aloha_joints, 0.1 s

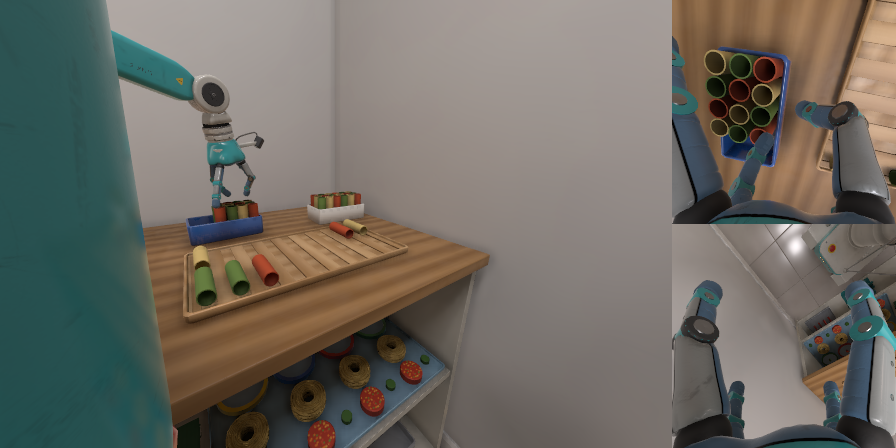R joints 147 53 -123 89 143 -82 -47, 450 -178 347, 0 0 -100, 0 100 0, 126, tips 0 -73 123, 72 0 123, 0 72 123, -72 0 123. L joints 94 126 -107 104 -85 63 -48, 304 671 128, 20 16 -97, 73 -68 4, 33, tips 0 23 123, 96 0 109, 0 -23 123, -96 0 109. Torso joints 334. Base. Head 50 17. Camera 137 72 219, 61 74 -30, 77 -64 0
[1.645, 2.204, -1.866, 1.816, -1.480, 1.101, -0.834, 0.26, 0.000, 0.023, 0.123, 0.096, 0.000, 0.109, 0.000, -0.023, 0.123, -0.096, 0.000, 0.109, 2.570, 0.919, -2.155, 1.552, 2.499, -1.435, -0.822, 1.00, 0.000, -0.073, 0.123, 0.072, 0.000, 0.123, 0.000, 0.072, 0.123, -0.072, 0.000, 0.123, 0.334, 0.000, 0.000, 0.000, 0.881, 0.300]

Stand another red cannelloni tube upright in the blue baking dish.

[1.620, 2.049, -1.835, 1.834, -1.503, 1.118, -0.525, 0.26, 0.000, 0.024, 0.123, 0.095, 0.000, 0.109, 0.000, -0.024, 0.123, -0.095, 0.000, 0.109, 2.571, 0.920, -2.155, 1.553, 2.499, -1.435, -0.822, 1.00, 0.000, -0.073, 0.123, 0.072, 0.000, 0.123, 0.000, 0.072, 0.123, -0.072, 0.000, 0.123, 0.334, 0.000, 0.000, 0.000, 0.878, 0.299]
